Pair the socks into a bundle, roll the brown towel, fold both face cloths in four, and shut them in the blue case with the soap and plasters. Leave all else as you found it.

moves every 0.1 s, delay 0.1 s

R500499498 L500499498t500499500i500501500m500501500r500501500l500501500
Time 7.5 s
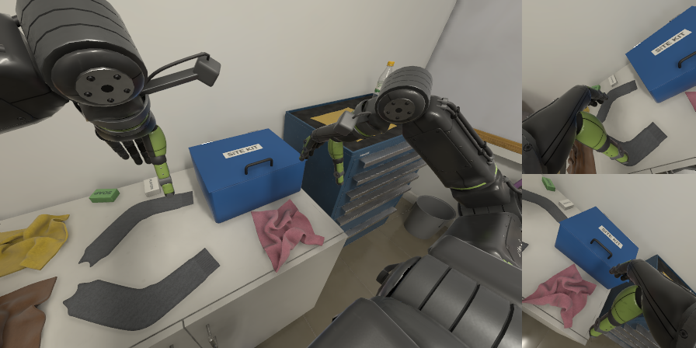C539 R537573346500600500444500583096t515488623i521606624m504606625r487607622l472604602e607571307 L455555319501600499556499417096t515512623i521394624m504394625r487393622l472396602e406521256 E466539

L495501499500499500500t500497501i500502501r500503500l500502501e498498497
L487505500500498500500t500487503i500508502m500506500r500506500l500504502e495495492
R499498499 L477510500500497500500t500494501i500506501m500505500l500502501e489498489
L469513501501496500500t500496500i500505500m500506500r500505500l500502501e484505489
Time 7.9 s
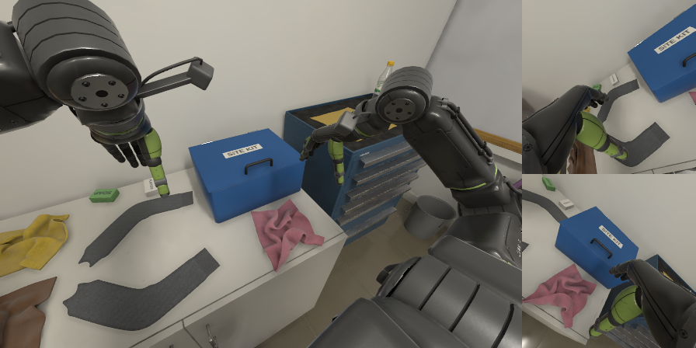C539 R537573346499600499444500583096t515488623i521606624m504606625r487607622l472604602e607571307 L451557319501600499558499418091t515504625i521400626m504398625r488398622l472399604e404520254 E466539

L464517502501495500500t500499499i500503499m500505500r500505500l500505503
L462520502500494500500t500496500i500505500m500506500r500506500l500507504
L462522502500494501500t500496500i500505500m500510500r500505500l501505503
L462523503501495501500t500495500i500506500m500506500r500506500l501503501
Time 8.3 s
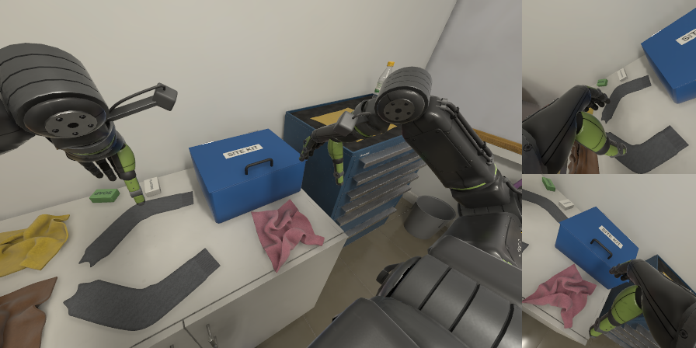C539 R537573346500600499444500583096t515488623i521606624m504606625r487607622l472604602e607571307 L436566321501600499564499423080t515501625i521406625m504405625r488405621l472405607e397525249 E466539

L463524503500495500500t500497500i500501500m499500500r500506500l500505502
L464525503500494500500t500488500i500506500m500502500r500507500l500505501
L466525503501494500500t500496500m500506500r500505500l500505501
L467526503501495501500t500498500i500502500m500502500r500504500l500502500e490514492
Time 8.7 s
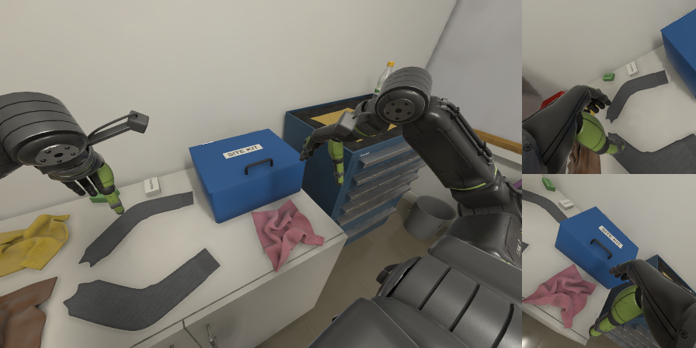C539 R537573346500600499444500583096t515488623i521606624m504606625r487607622l472604602e607571307 L420577323500600500570500429066t515492625i521412625m504410625r488412621l473412609e390532245 E466539

L468527503500495501500t500489499i500507500m500505500r500505500l500503500e492512493
L469528503500494500500t500496500i500505500m500506500r500505500l500504500
L470529503501494500500t500497500i500503500m500503500r500504500
L471530504501495500500t501488498i500508499m500506499r500506500l500506500
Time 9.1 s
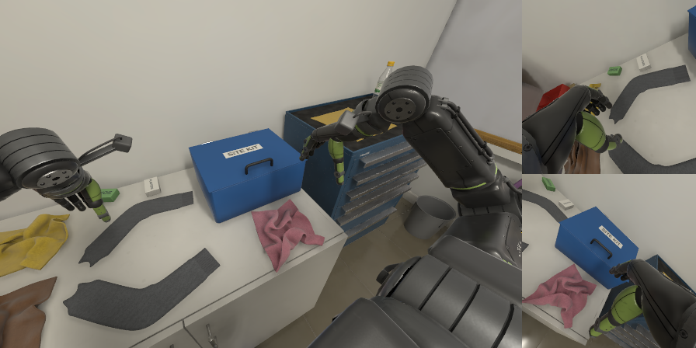C539 R537573346499600499444500583096t515488623i521606624m504606625r487607622l472604602e607571307 L406589325500600500576500434053t515486625i521418625m504417625r488418621l473417609e386538242 E466539

L472531504500495500500t500497500i500505500m500505500l500504500
L473532504500495500500t500497500i500505500m500505500r500505500l500504500
L474534503501495500500t499501500i500503500m500504500r500503500l500503500
L474535503501495500500i500501500m500501500r500503500l500503500e499517502
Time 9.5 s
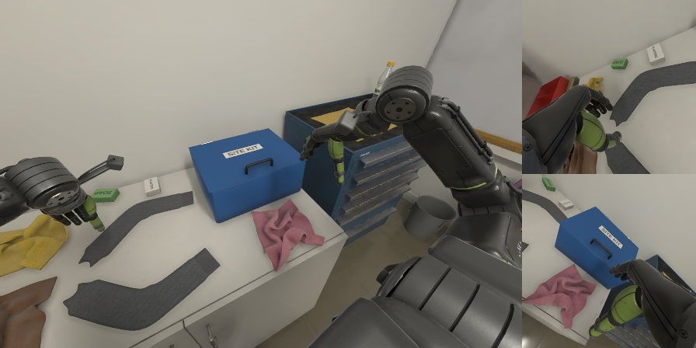C539 R537573346500600499444500583096t515488623i521606624m504606625r487607622l472604602e607571307 L395603327500600500580499440043t515481624i521424625m504422625r488424622l473422609e384547241 E466539

L475536504500495501500t500491499i500505500m500502500e501515503
L477537504500496501500t500498500i500502500m500504500r500502500l500502500
L479536503500496500500t500496500i500503500m500502500l500501500
L482531503501496500500t501490498i500506499m500504499
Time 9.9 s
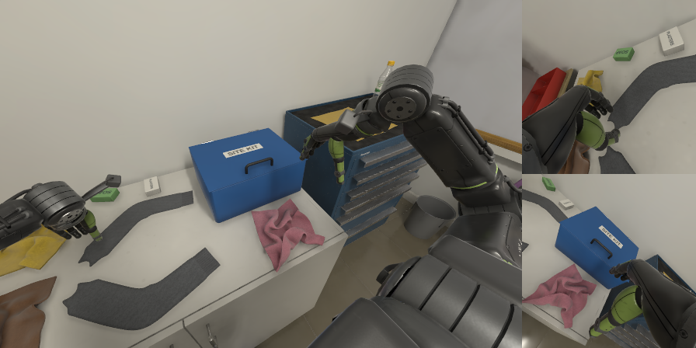C539 R537572346500600499444500583096t515488623i521606624m504606625r487607622l472604602e607571307 L384619329500600499584500446034t515476624i521428625m504426625r488427622l473425609e384554242 E466539

L486525502501497500500t500502500i500499500m500501500
L490519501t500505501
L494510500501499500500
R500499498 L498503499i500499500
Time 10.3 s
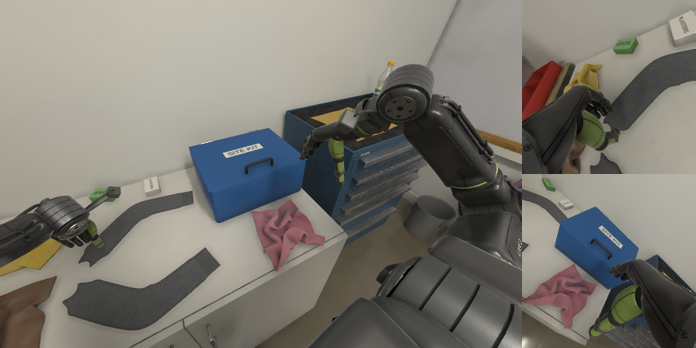C539 R537572346500600499444500583096t515488623i521606624m504606625r487607622l472604602e608571307 L379630330500600500586500449034t515477624i521428625m504427625r488427622l473425609e385561244 E466539

hold
L500499499
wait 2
R499500499
R498501500499501501500
R497501500499501502500
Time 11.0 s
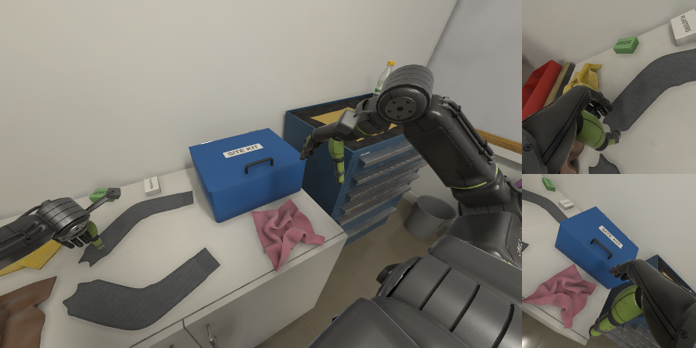C539 R537572346500600499444500583096t515488623i521606624m504606625r487607622l472604602e607571307 L378630330500600500586500449036t515478624i521428625m504427625r488427622l473425609e385562244 E466539

R496502501498501503500e497508502
R494504502497501504500e494510504
R492505503497502505500e495509503
R490506503497502505500e494509504
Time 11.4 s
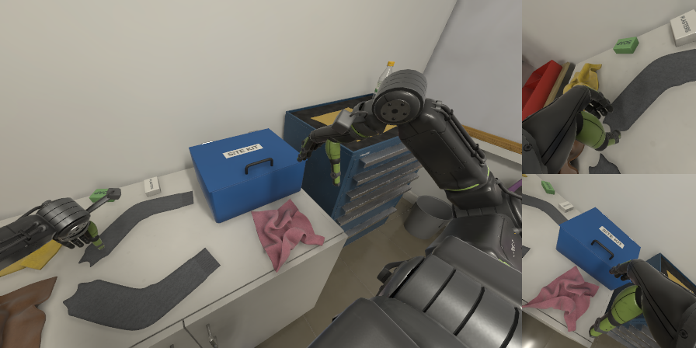C539 R535574347495600496445501584096t515488623i521606624m504606625r487607622l472604602e606574308 L378630330500600500586500449036t515478624i521428625m504427625r488427622l473425609e385562244 E466539

R488506503496501505500e491510507
R485507503495501506500e490511508
R482508504495501506500e490512508
R479508503495501506500e487512510
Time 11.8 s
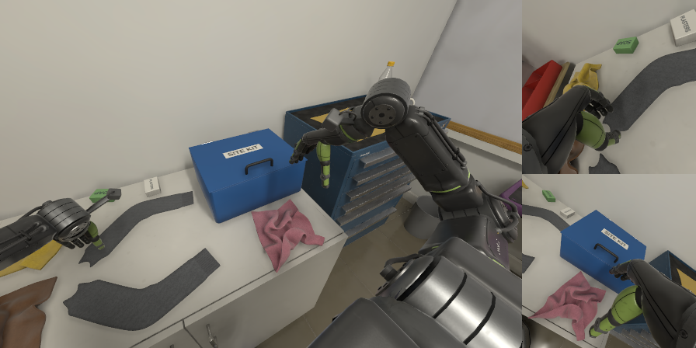C539 R530578349487599490447502585096t515488623i521606624m504606625r487607622l472604602e603578310 L378631330500600500586500449036t515478624i521428625m504427625r488427622l473425609e385562244 E466539

R476507503495500506500e486512511
R473507503495500506500e483511513
R470506502495499506500e481510514
R466505500495499506500e478508516
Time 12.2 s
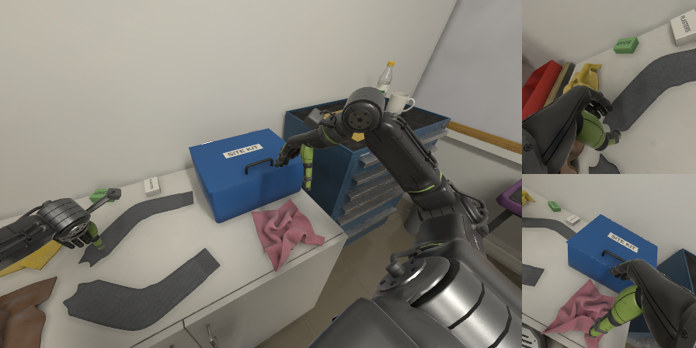C539 R519581351479596482447505585096t515488623i521606624m504606625r487607622l472604602e597582315 L378631330500600500586500449036t515478624i521428625m504427625r488427622l473425609e385562244 E466539

R464504499496498505500e477506517
R462503498496497503500e474503519
R460501496497497503500e474499519
R459500494498497502500e474495519
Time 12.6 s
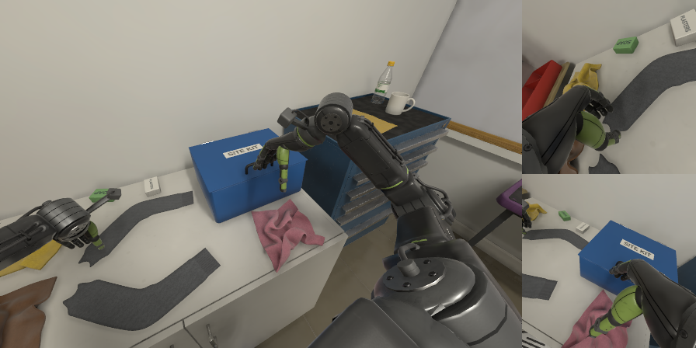C539 R504584351474593474444508583096t515488623i521606624m504606625r487607622l472604602e587585322 L379630330500600500586500449036t515478624i521428625m504427625r488427622l473425609e385562244 E466539

R459500493499496501500e474493518
R459498492499496500500e473490518
R461498491500496498500e472486518
R463498491502497497500e473483517
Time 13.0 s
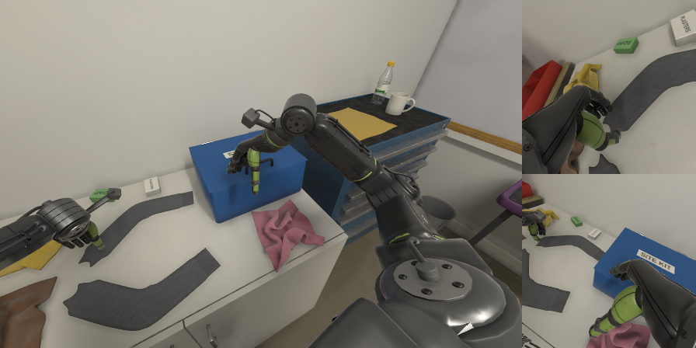C539 R486584348474592469439509579096t515488623i521606624m504606625r487607622l472604602e575582331 L379630330500600500586500449036t515478624i521428625m504427625r488427622l473425609e385562244 E466539

R465497490504497497500e474481515
R469497491504498496500e476479513
R472498492505498496500e477477511
R475498494506499495500e478474510
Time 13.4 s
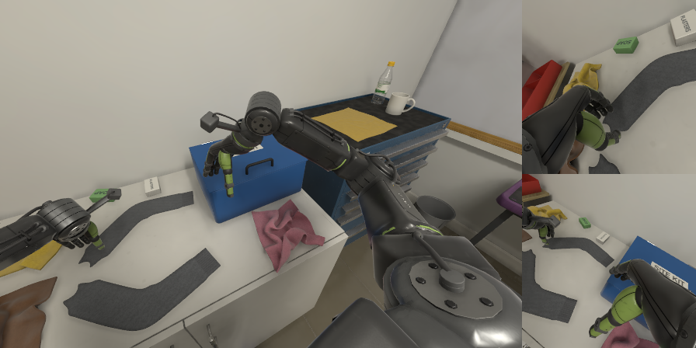C539 R471584345481594472437510577096t515488623i521606624m504606625r487607622l472604602e564573337 L379631330500600500586500449036t515478624i521428625m504427625r488427622l473425609e386562244 E466539

R478498495507499495500e480474508
R482498497507500495500e483475506
R485498499507500495500e483474504
R488498501507501495500e485477503
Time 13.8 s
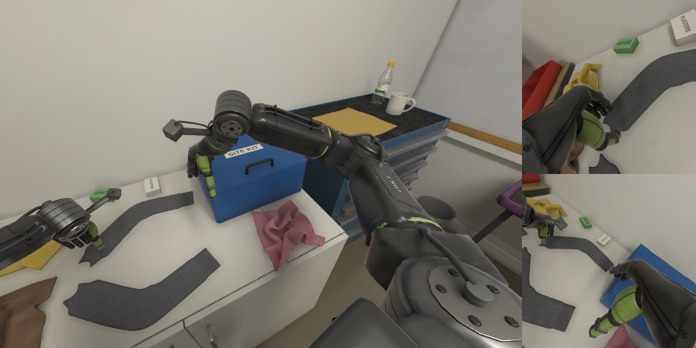C539 R462583344489598481436508577096t515488623i521606624m504606625r487607622l472604602e555561341 L379630330500600501586500449036t515478624i521428625m504427625r488427622l473425609e386562244 E466539

R490496503507501496500e487477501
R493498503507501496500e489478500
R495497503507502497500e492482500
R496496503506502498500e492483499
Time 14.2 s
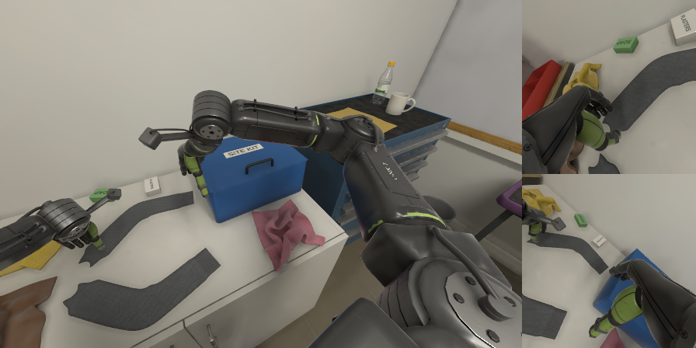C539 R458583346496600491438505578096t515488623i521606624m504606625r487607622l472604602e550551341 L379631330500600500586500449036t515478624i521428625m504427625r488427622l473425609e386562243 E466539

R497497504505501498500e494487499
R499499503503501498500e495492499
R500497502503501498500
hold
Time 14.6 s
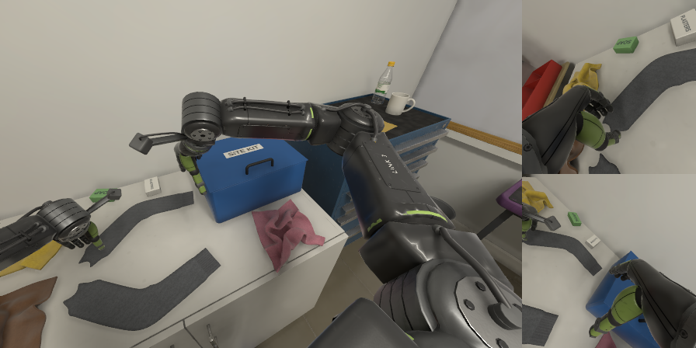C539 R456582348499600498440501580096t515488623i521606624m504606625r487607622l472604602e547546341 L379631330500600500586500449036t515478624i521428625m504427625r488427622l473425609e386562244 E466539

R500499500
Re501498500
hold
hold
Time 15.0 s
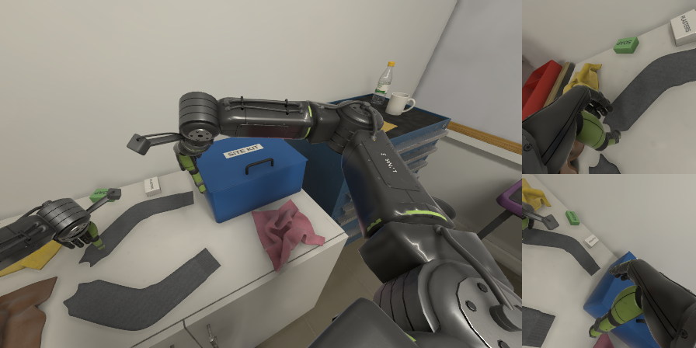C539 R456582348500600500440500580096t515488623i521606624m504606625r487607622l472604602e546545341 L379631330500600500586500449036t515478624i521428625m504427625r488427622l473425609e386562244 E466539

hold
hold
R501498498
hold
R501498498
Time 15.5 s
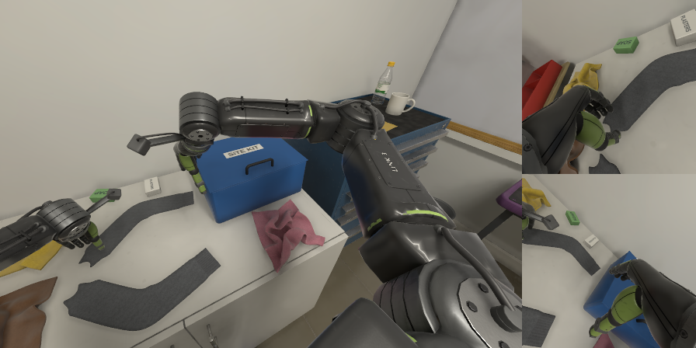C539 R456582348500600500440500580096t515488623i521606624m504606625r487607622l472604602e547544341 L379631330500600500586500449036t515478624i521428625m504427625r488427622l473425609e386562244 E466539

hold
hold
R494502504t500503501i500497501m500497500r500497500l500498501
R486506510500501500500t500506502m500498500r500494500l500496502
R478511516500502500500t500504501i500497501m500496500r500496500l500498501
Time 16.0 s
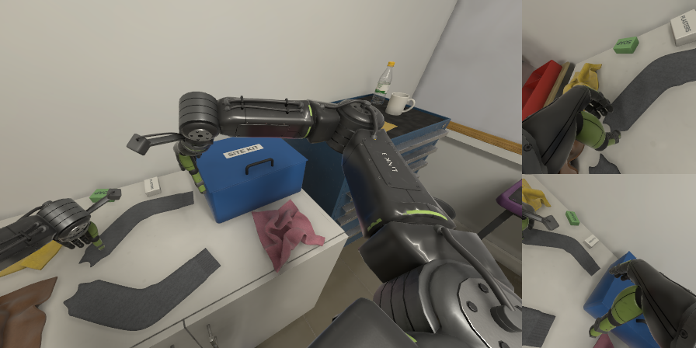C539 R455582349500600500440500580096t515488623i521605624m504606625r487606622l472604603e546544341 L379631330500600500586500449036t515478624i521428625m504427625r488427622l473425609e386562244 E466539

R473514520501502500500t500509500i500489500m500489500r500491500l500495503
R471518522501502500500t500510500i500489500m500488500r500495500l500495503
R471522522t500508501i500497500m500499500r500496500e473511498
R474524522501501501500t500521500i500492501m500496500r500494500l501494503e473511497
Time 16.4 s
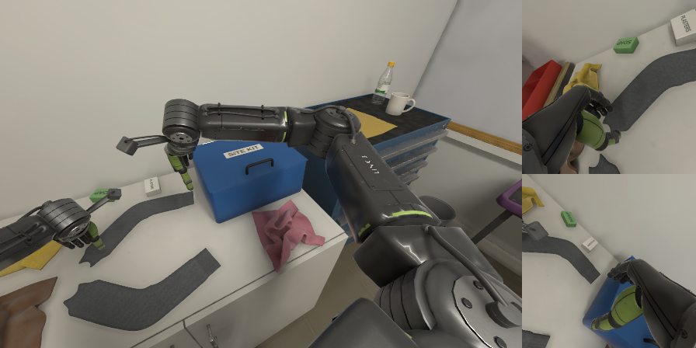C539 R444589357501600500443501582080t515499625i521593626m504595625r488596622l472598606e535548341 L379631330500600500586500449036t515478624i521428625m504427625r488427622l473425609e386562244 E466539

R477525522501502501500t500508500i500489500m500489500r500490500l501493503e475512496
R480527521t500506499i500492499m500488500r500488500l500489502
R482528520t500500499i500493499m500488500r500488500l500490501
R485530519m500495500r500495500l500496500
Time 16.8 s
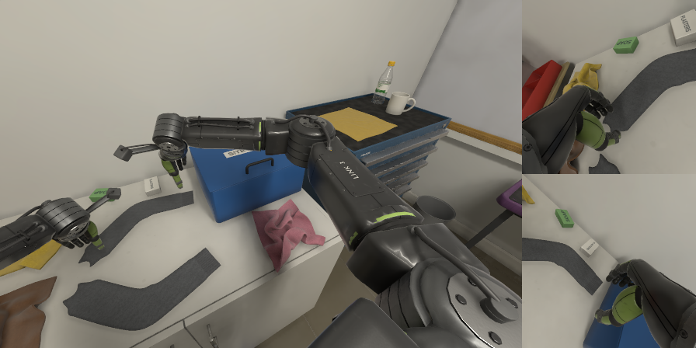C539 R434599367500600500444501583058t515512625i521584626m504586625r488587622l473588609e525552339 L379630330500600501586500449036t515478624i521428625m504427625r488427622l473425609e386561243 E466539

R488532519t500503500i500495500m500495500r500495500l500496500
R489535518t500503500i500495500m500495500r500495500l500495500
R490537516t500504500i500495500m500495500r500495500l500496500
R493535513t500504500i500495500m500495500r500495500l500496500
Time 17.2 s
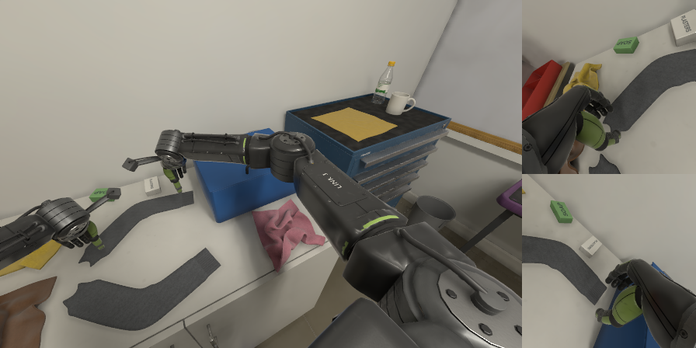C539 R427614376500600499444501583048t515515624i521578625m504578625r488578622l473580609e516561337 L379630330500600501586500449036t515478624i521428625m504427625r488427622l473425609e386561243 E466539

R495531510t500504500i500496500m500496500l500496500
R497524507t500504500
R498517504t500505499i500497499m500498499r500499500e489507493
R500508501t501511498i500494499m500497499
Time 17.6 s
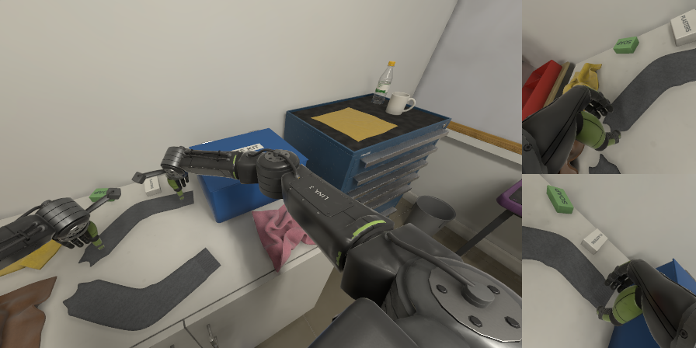C539 R425628381500600500444500583038t515519624i521573625m504573625r488574622l472575609e510568333 L379630330500600500586500449036t515478624i521428625m504427625r488427622l473425609e386561243 E466539

R501501500501500500500t500501500i500499500m500499500
Ri500502501m500501501
hold
Rm500501500 E502501
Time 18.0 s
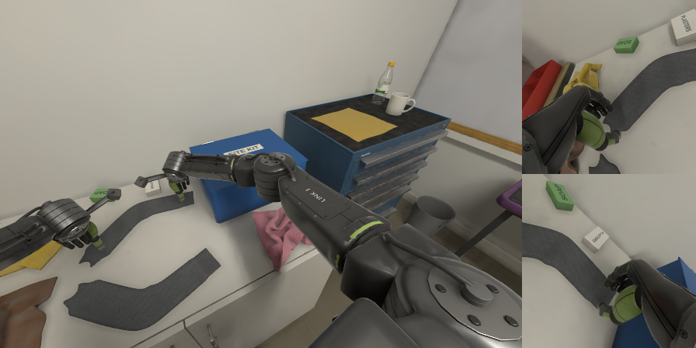C539 R424631381500600500444500583032t515524624i521570625m504571625r488573622l472575609e509569332 L379631330500600500586500449036t515478624i521428625m504427625r488427622l473425609e386562243 E466539

Ri500501500 E518505
E548513
E581521
E604528
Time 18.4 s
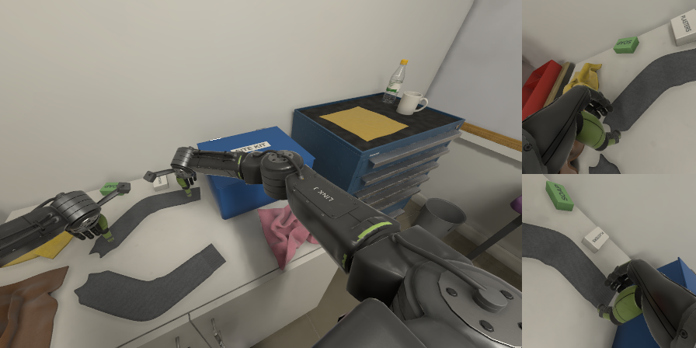C541 R435630386500600500450500587035t515522624i521572626m504572625r488573622l472575609e516569332 L386630338500600500582500443036t515478624i521428625m504427625r488427622l473425609e387561252 E470540

E611530
E598526
E567518
hold
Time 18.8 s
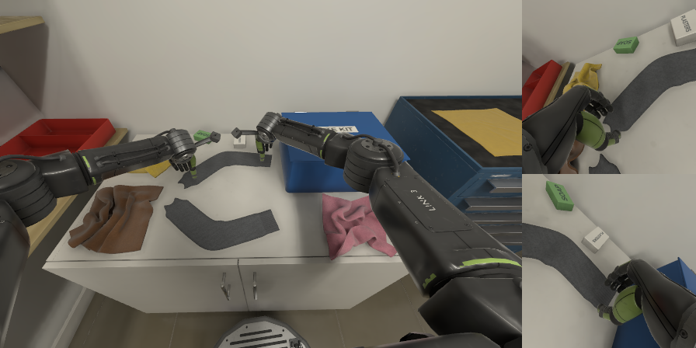C547 R510628400500600500493500600035t515522624i521572626m504572625r488573622l472575609e559566316 L445628378501600500550500413036t515478624i521428625m504427625r488427622l473425609e408559299 E496547

hold
hold
hold
hold
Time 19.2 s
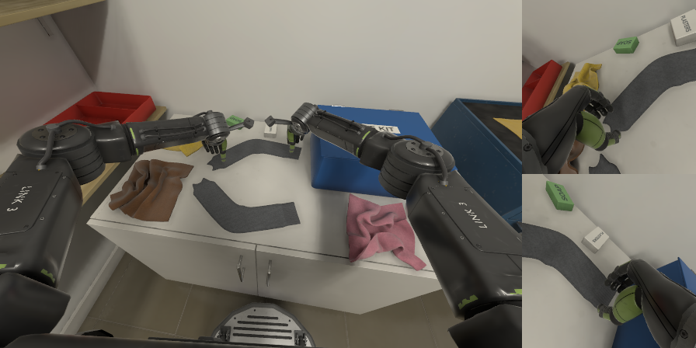C549 R531627398500600500505500600035t515522624i521572626m504572625r488573622l472575609e569566309 L463627384501600500539500408036t515478624i521428625m504427625r488427622l473425609e417558311 E503549

hold
R500502499 L500502499
R501507499 L500507500
R501512500 L500512501
R501514501 L500514501
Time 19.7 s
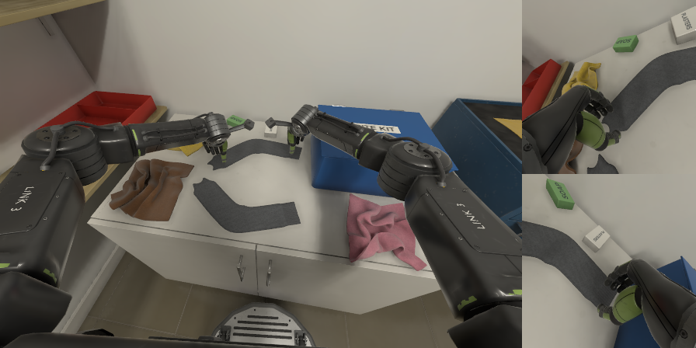C549 R531629399500600500505500600035t515522624i521572626m504572625r488573622l472575609e569567309 L463629385501600500539500408036t515478624i521428625m504427625r488427622l473425609e418559311 E503549

R501515500 L500515501
R501513500 L500514501
R501510500 L500510501e508504503
R501507499 L500506500
